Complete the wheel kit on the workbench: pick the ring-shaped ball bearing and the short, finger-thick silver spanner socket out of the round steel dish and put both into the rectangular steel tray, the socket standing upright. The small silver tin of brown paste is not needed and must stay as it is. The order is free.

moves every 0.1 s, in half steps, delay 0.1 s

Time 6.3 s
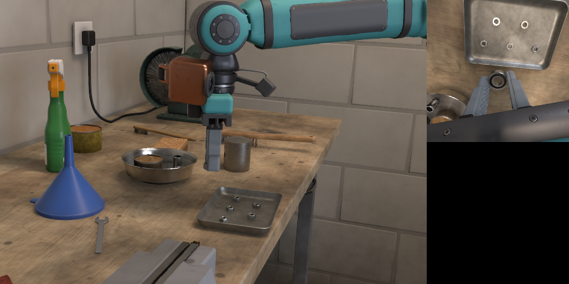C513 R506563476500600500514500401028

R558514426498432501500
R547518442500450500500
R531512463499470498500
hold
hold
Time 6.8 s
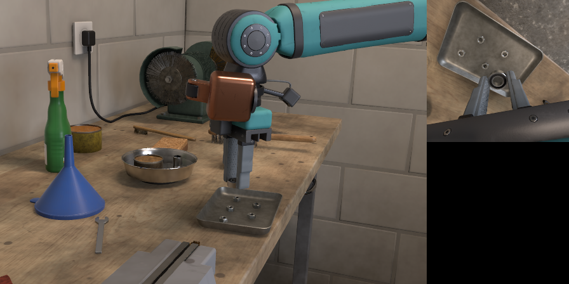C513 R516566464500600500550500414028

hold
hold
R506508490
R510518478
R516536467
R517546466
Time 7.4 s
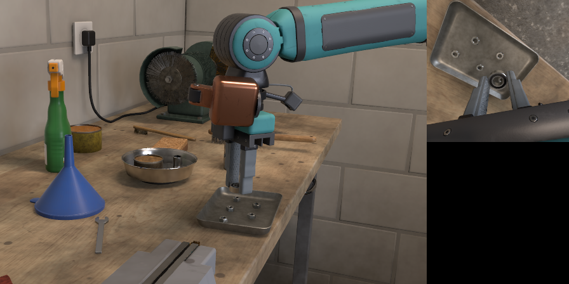C513 R516568462500600500551500414028

R513552476
R508550486
R504542495
R504528500
R503516501
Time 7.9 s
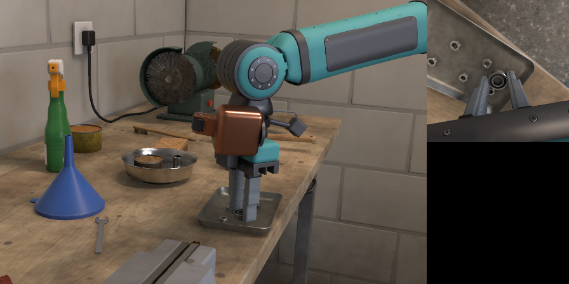C513 R518577458500600500551500414028

R504506502500500500510
R503500501500500500508
hold
hold
hold
hold
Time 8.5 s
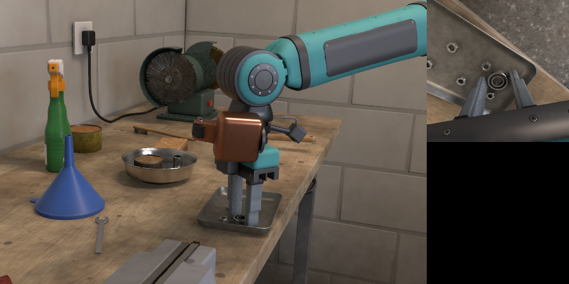C513 R518579458501600500551500414036

R501478502
R500454504
R494424517
R486408539
R467416571
R452438603
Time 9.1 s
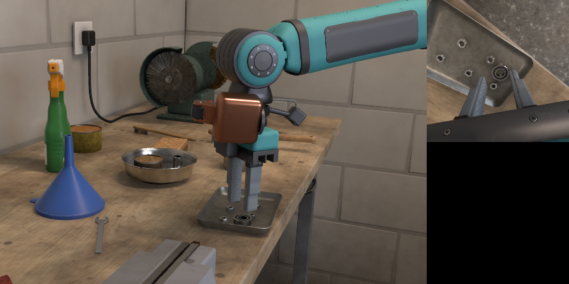C513 R517570459500600500551500414036

R441466624
R435484634
R436492636501500502500
R436496638
R436498638
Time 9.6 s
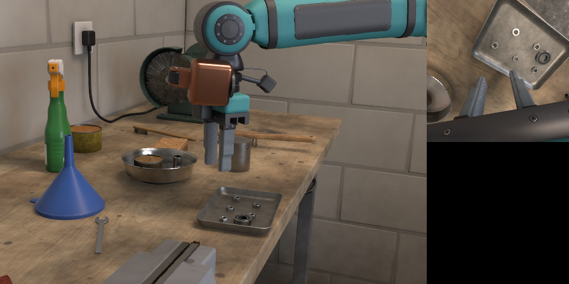C513 R506563481501600499551499414036

R436498638
R436498636
R439498629
R451498609
R461498584
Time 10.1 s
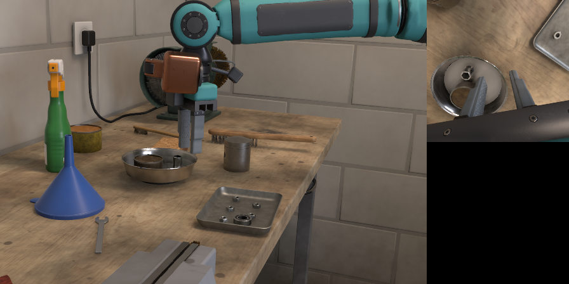C513 R494563507500600499551499414036

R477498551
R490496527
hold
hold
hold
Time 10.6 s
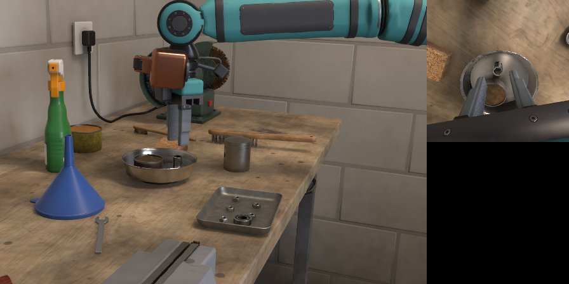C513 R488563517500600500551500414036

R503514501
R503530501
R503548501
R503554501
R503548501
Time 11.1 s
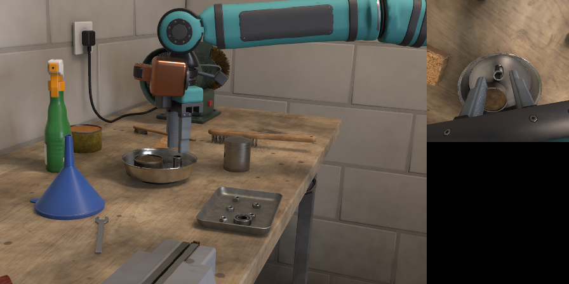C513 R488568518500600500551500414036

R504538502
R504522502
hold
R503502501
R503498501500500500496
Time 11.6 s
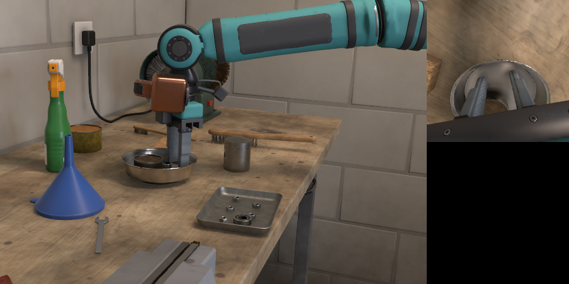C513 R489574518500600500551500414036

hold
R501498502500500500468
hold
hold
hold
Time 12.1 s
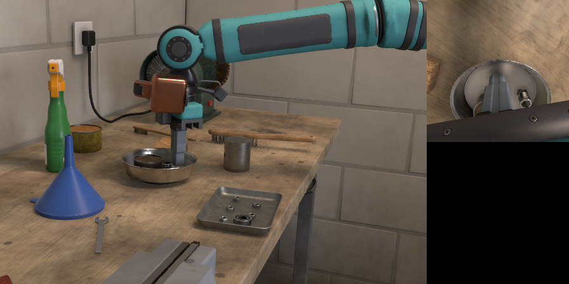C513 R488574518500600500551500414000

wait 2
R502478499
R501462497500496500510
R500448493500476500509
R500450488500452500510
R498458485500430500500
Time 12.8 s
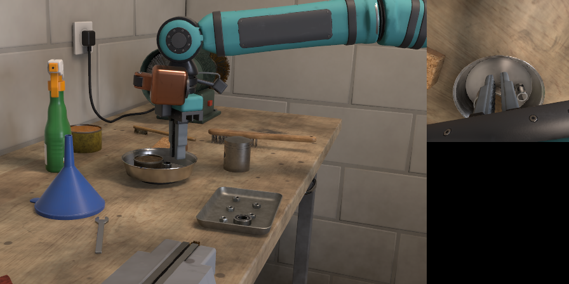C513 R488569517500600500556500417009

R496466481500420500508
R495474480500416500500
R492480479498414501506
R493484476500414500500
R493488476500414500506
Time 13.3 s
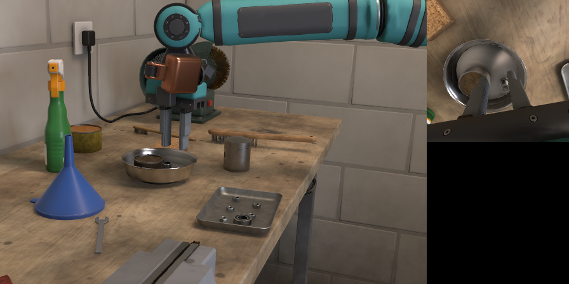C513 R487564513500600500590500457029

R492490475500414500500
R491492473500416500500
R492494470500420500500
R491496468500428500500
R493498476500448500500
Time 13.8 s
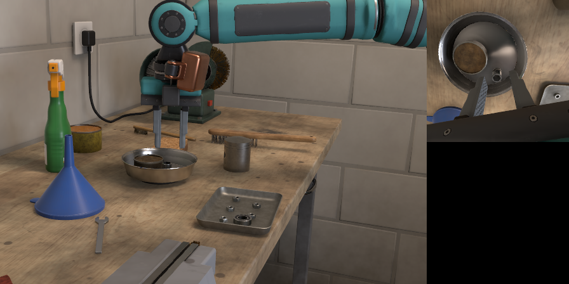C513 R485563508500600500599500511035

hold
hold
hold
hold
hold
R503512501
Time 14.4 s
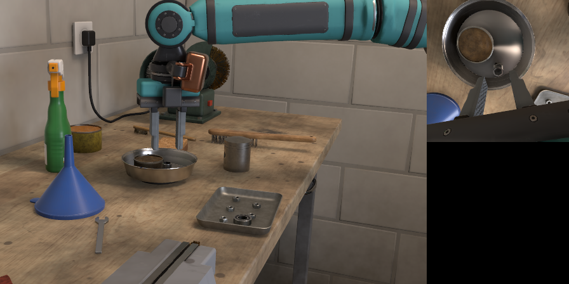C513 R484563505500600500596500529035

R504528500
R504546500
R504554500
R504550502
R504540502
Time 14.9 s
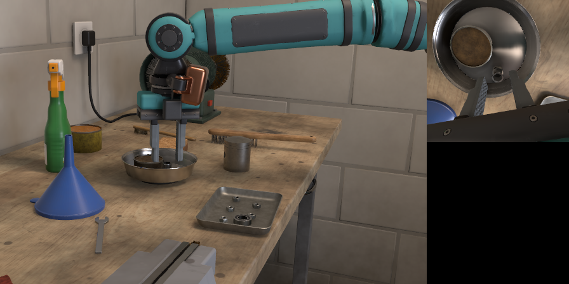C513 R484570505500600500596500528035

R504524502
R503510501
hold
R501498502500500500497
hold
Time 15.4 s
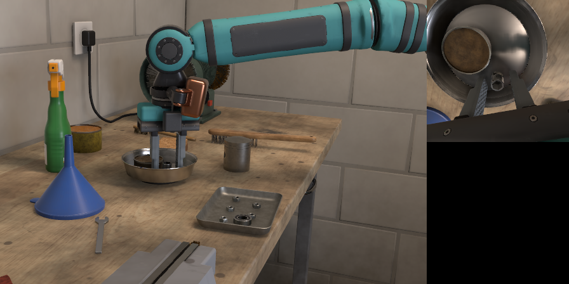C513 R484574505500600500596500528035

R501498502500500500467
hold
hold
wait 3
R503480501
R506460499
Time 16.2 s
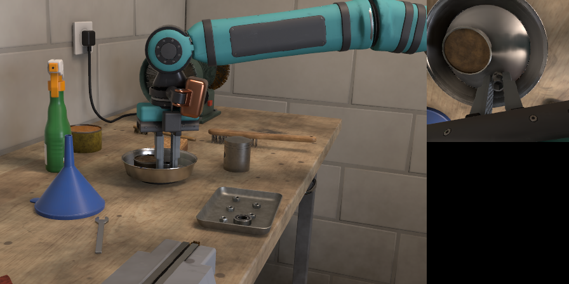C513 R484574505500600500596500528016

R516432493500502500500
R536414483500508500500
R567424465500516500500
R599446448498526501500
R622470435498534501500
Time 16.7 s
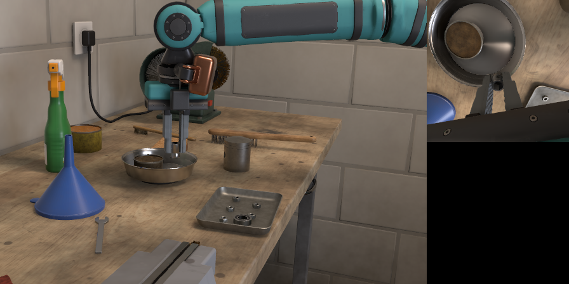C513 R490562502500600500597500524016

R633488430498538501500
R633500430499538498500
R626510434499534498500
R604516445499526498500
R579518457499518498500
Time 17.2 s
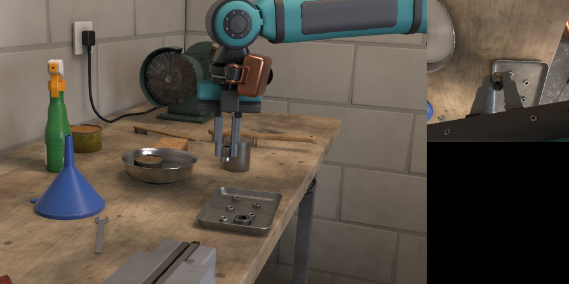C513 R514561489500600500600500500016

R550514475
hold
hold
hold
hold
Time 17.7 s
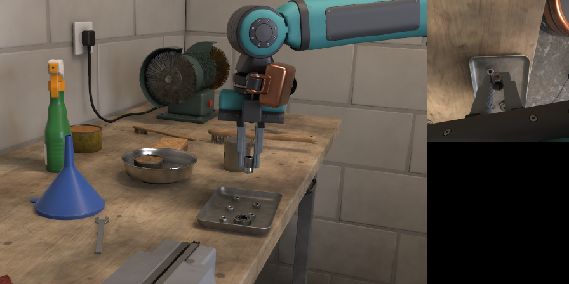C513 R522564485501600500600499494016

R513508499
R525520495
R533536492
R533546492
R525550495
R515550498
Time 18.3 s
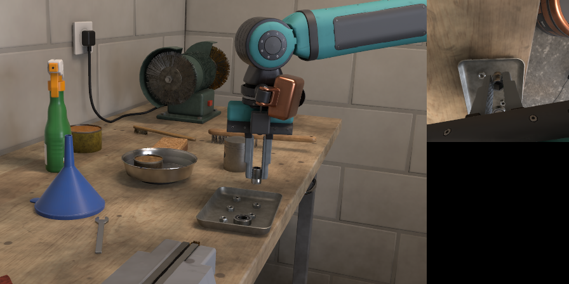C513 R526569484501600500600499494016

R509540499
R504528500
R503516501
R503506501501500502514
hold
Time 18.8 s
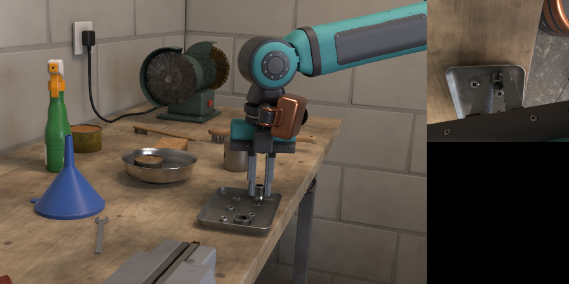C513 R527576483501600500600499494016

hold
hold
R501498502
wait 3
R503480501
R503458501498500501521
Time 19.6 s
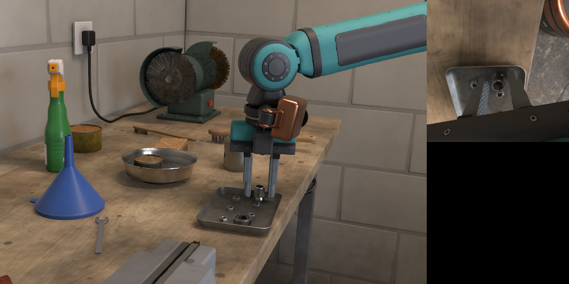C513 R527577483500600500600500494030

R503424501
R503398501498500501540
R503376501500500500540
R503370501500500500538
R503382501
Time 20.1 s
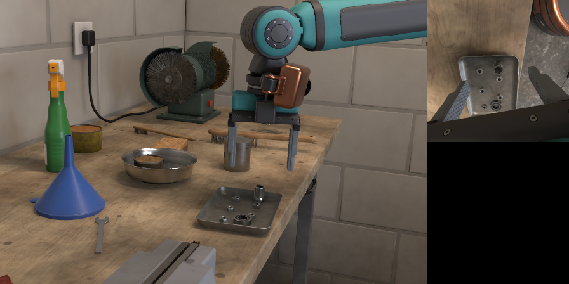C513 R527561483500600500600500494101

R503408501
R503442501
hold
hold
R502494503
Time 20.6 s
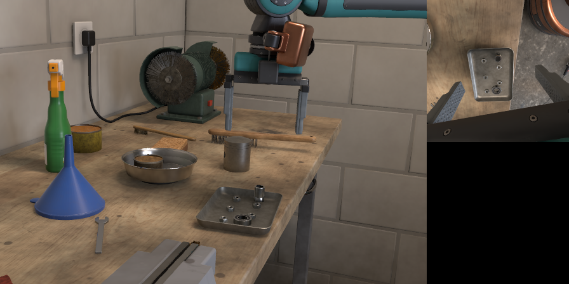C513 R527547483500600500600500494110

hold
hold
hold
hold
hold
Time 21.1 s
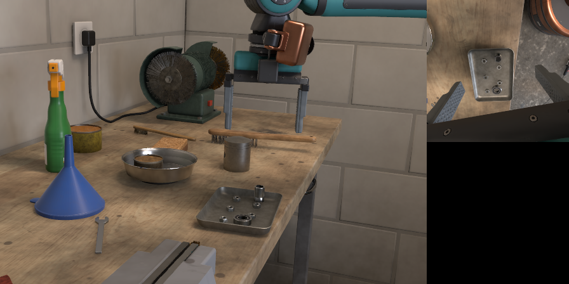C513 R527547483500600500600500494110

hold
hold
hold
hold
hold
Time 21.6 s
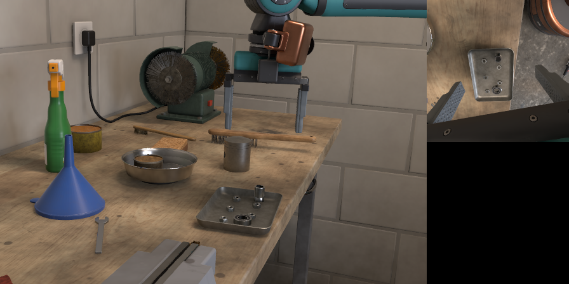C513 R527547483500600500600500494110

done
